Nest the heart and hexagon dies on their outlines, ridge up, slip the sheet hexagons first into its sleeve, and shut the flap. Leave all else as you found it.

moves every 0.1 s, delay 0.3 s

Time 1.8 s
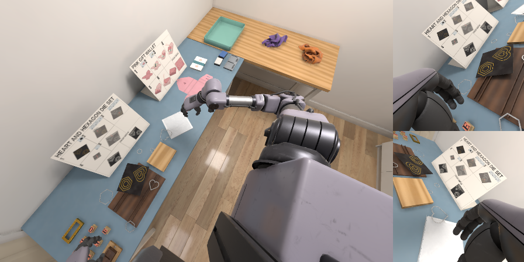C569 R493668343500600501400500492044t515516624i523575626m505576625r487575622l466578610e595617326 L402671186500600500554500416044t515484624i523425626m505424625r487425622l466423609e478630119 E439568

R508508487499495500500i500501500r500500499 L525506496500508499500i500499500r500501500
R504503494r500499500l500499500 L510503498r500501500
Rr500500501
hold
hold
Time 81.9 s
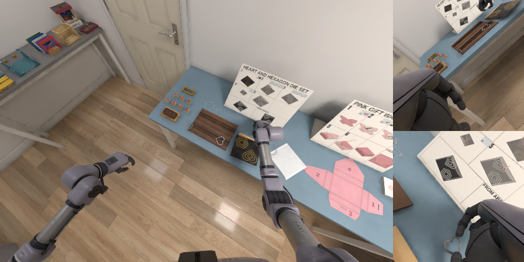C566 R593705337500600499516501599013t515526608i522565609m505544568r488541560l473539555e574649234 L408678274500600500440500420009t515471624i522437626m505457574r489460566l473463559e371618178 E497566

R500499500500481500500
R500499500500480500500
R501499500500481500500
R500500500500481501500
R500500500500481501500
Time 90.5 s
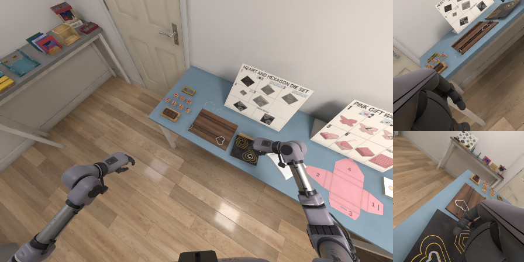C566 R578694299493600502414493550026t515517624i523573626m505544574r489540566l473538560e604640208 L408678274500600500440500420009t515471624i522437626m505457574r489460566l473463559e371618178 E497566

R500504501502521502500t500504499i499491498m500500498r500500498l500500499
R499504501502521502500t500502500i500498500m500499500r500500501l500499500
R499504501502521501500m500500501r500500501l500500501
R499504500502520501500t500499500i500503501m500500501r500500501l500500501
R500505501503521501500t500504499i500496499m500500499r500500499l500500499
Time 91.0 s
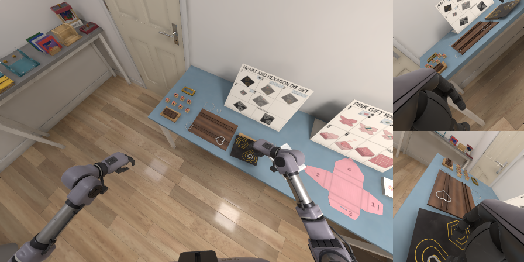C566 R578695299491599508439489578013t515525624i522563625m505544574r489540565l473538559e602641198 L408678274500600500440500420009t515471624i522437626m505457574r489460566l473463559e371618178 E497566

R500507501503519500500t500501500i500500501m500501500r500499500l500500499
R499509500502512500500t500502500i500499500m500501500r500499500
R499511500t501506499i500495498m500500498r500500499l500500499
R501510500t500500501i500501500m500499500r500501500l500500501
R501507501l500500501
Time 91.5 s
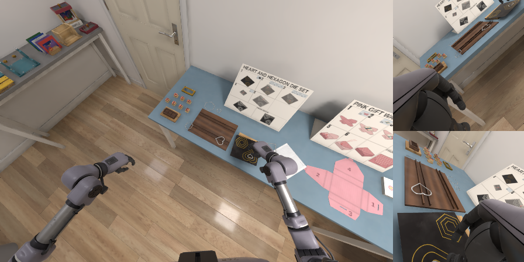C566 R578698300493599515471484594008t515529624i522561625m505543574r489540566l473537559e591647190 L408678274500600500440500420009t515471624i522437626m505457574r489460566l473463559e371618178 E497566

R500504500m500500501r500500501
Rt500499500
hold
hold
R500502500
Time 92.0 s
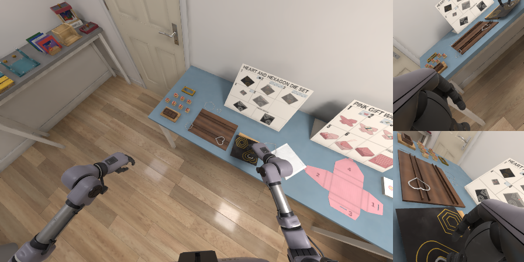C566 R578702300493599516475483595009t515529625i522563626m505543574r489540566l473537560e587649190 L408678274500600500440500420009t515471624i522437626m505457574r489460566l473463559e371618178 E497566

R500505500499499499500
R500506500
R500505500
hold
R500502501
R499502502
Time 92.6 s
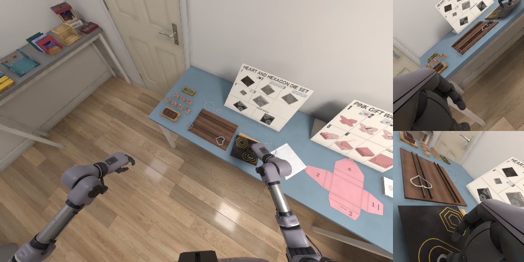C566 R578704300494599515474484595009t515529624i522563626m505543574r489540566l473537560e586649190 L408678275500600500440500420009t515471624i522437626m505457574r489460566l473463559e371618178 E497566

R499502502
R499502502t499500500
R499502502
R499502503
hold
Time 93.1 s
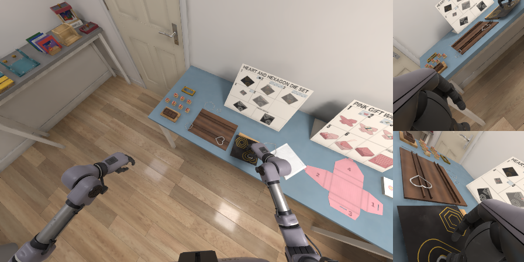C566 R578704301494599515474484595009t515529624i522563626m505543574r489540566l473537560e586650191 L408678274500600500440500420009t515471624i522437626m505457574r489460566l473463559e371618178 E497566

Rt500501500
R500502500
hold
Rt500501500
hold
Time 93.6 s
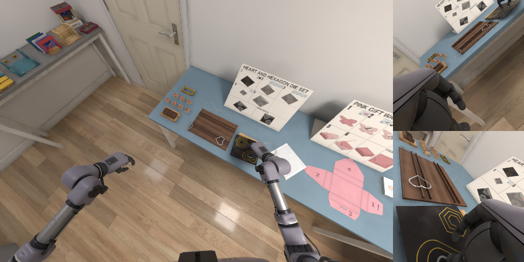C566 R578704302494599515474484595010t515529624i522563626m505543574r489540566l473537560e585650192 L408678274500600500440500420009t515471624i522437626m505457574r489460566l473463559e371618178 E497566

R500502499t500501500
R500501498
R500499498
R500495499
R500490500
R501487500t500499500
R501490500
hold
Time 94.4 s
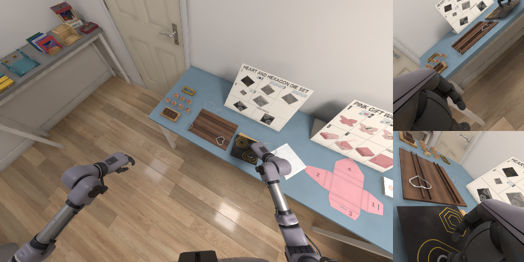C566 R578703301494599515474484595008t515530624i522563626m505543574r489540566l473537560e586650191 L408678274500600500440500420009t515471624i522437626m505457574r489460566l473463559e371618178 E497566

R499499500
hold
R498499501500498500500t500498500i500502500
R488495507500489498500t500495500i500505500
R477489513500478497500t501492500i501508500
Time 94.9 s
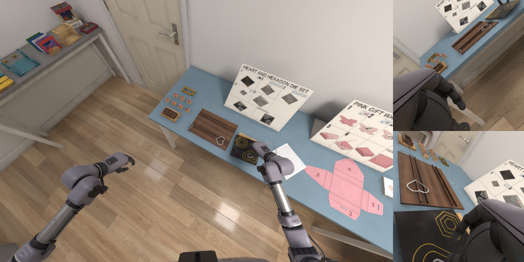C566 R578699301494599515474484595009t515529624i522563626m505543574r489540566l473537560e588649191 L408678274500600500440500420009t515471624i522437626m505457574r489460566l473463559e371618178 E497566

R471489517499471496500t501490500i501510500
R470493517499470496500t500492500i501508500
R470496516500470496500
R469497516501470496500
R470497516501470496500
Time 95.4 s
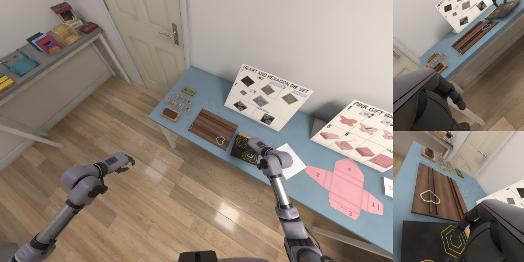C566 R570696306495599513449486585021t515522624i523571626m505543574r489540566l473537560e586650199 L408678274500600500440500420009t515471624i522437626m505457574r489460566l473463559e371618178 E497566

R469498516501469496500
R470499516502470496500
R471500515502471496500
R470501515502470496500
R470502516503470497500
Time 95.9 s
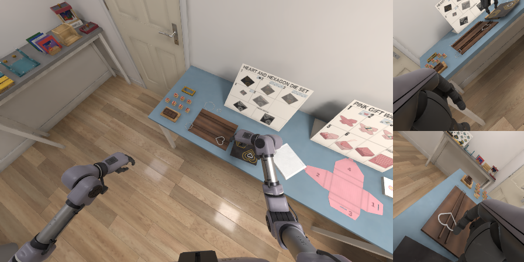C566 R554695314496599512412491546028t515517624i523576626m505543574r489540566l473537560e574653219 L408678275500600500440500420009t515471624i522437626m505457574r489460566l473463559e371618178 E497566

R471506516504471498500
R474509514503474498500
R482506509502483498500
R493501504501493499500
hold
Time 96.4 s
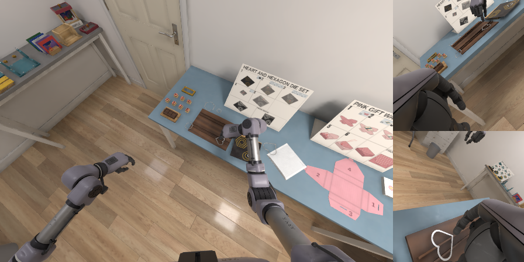C566 R539696322494599516400495494028t515517624i523576626m505543574r489540566l473537560e558650240 L408678274500600500440500420009t515471624i522437626m505457574r489460566l473463559e372618178 E497566

hold
R500501498
R500501497499500499500
hold
hold
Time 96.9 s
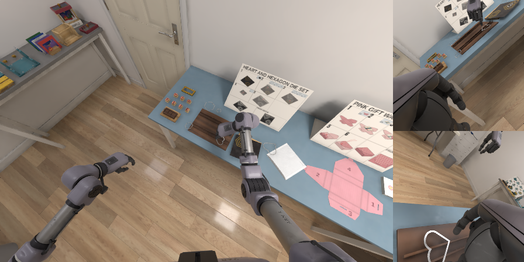C566 R534697324493598516402497478028t515517624i523576626m505543574r489540566l473537560e554647246 L408678274500600500440500420009t515471624i522437626m505457574r489460566l473463559e371618178 E497566

hold
hold
R499509500
R498518501
R499518501500500501500
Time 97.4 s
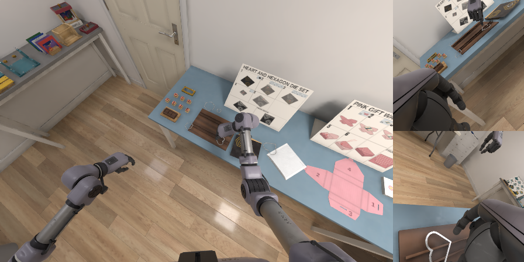C566 R534697324494599516402498478028t515517624i523576626m505543574r489540566l473537560e553647246 L408678274500600500440500420009t515471624i522437626m505457574r489460566l473463559e371618178 E497566

R500513501
R501507500
R500504500
hold
hold
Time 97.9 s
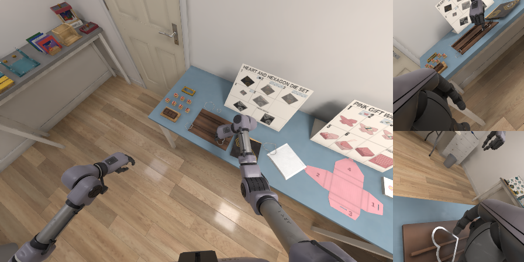C566 R534704324493599515402497478028t515517624i523576626m505543574r489540566l473537560e553647247 L408678274500600500440500420009t515471624i522437626m505457574r489460566l473463559e371618178 E497566

Rt500503500i500498500
Rt500506500i499495500
hold
Rt500505500i499495500
Rt500504500i499494500
Rt501504500
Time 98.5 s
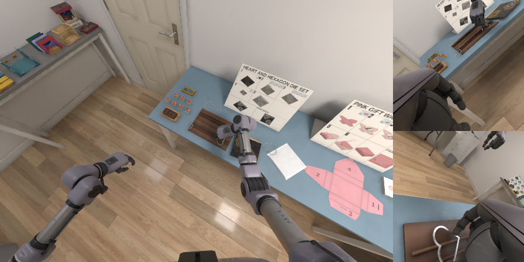C566 R534705324493599516402497478024t515520624i523574626m505543574r489540566l473537560e553646247 L408678274500600500440500420009t515471624i522437626m505457574r489460566l473463559e371618178 E497566

Rt501500500i500497500
Rt501505499i499493498m500500499r500500499l500500499
Rt501506499m500500497r500500497l500500497
hold
Rm500500497r500500497l500500497
Rm500500497r500500497l500500498
R500501499
R500500499m500500497r500501498l500501498
hold
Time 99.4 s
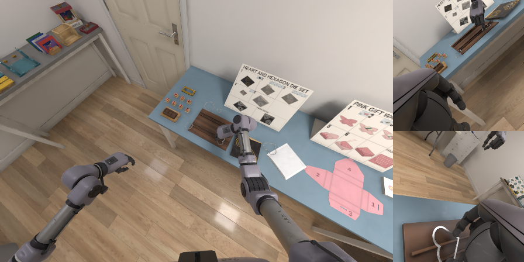C566 R534705324493599516402497478021t514522624i523572626m505543571r489540563l473537557e553647247 L408678274500600500440500420009t515471624i522437626m505457574r489460566l473463559e371618178 E497566

R500499500
Rr500501499l500501499
R500498500
R500498500
R500497500
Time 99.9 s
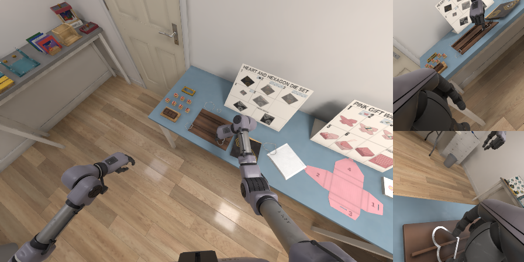C566 R534704324493599516402497478021t514522625i523571626m505544567r488541560l473538554e553647247 L408678274500600500440500420009t515471624i522437626m505457574r489460566l473463559e371618178 E497566

R500495500
R500493500
R500492500
R500490500
R500489500
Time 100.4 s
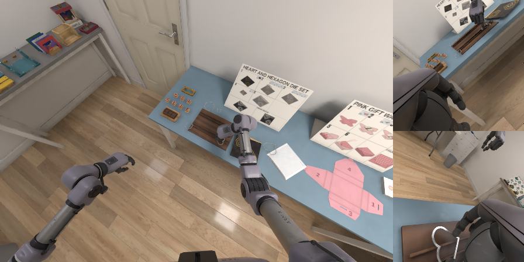C566 R534703324493599516402497478021t514522625i523571626m505544567r488542559l473539553e553647246 L408678274500600500440500420009t515471624i522437626m505457574r489460566l473463559e371618178 E497566

R500490500
R500492500
R500495500
R500497500
hold
